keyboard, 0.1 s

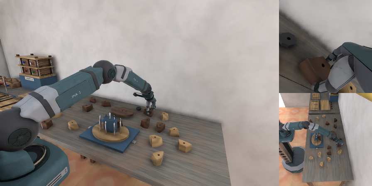R 100 481 960, 2 100 -1, 56 0 83, 41, tips 15 8 124, 15 85 126, 6 44 73. Base. Camera 514, 1 34 94, 100 -3 0

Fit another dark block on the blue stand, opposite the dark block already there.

> r4 z6 thumb 0 -7 0 index 0 7 0 middle 0 0 1
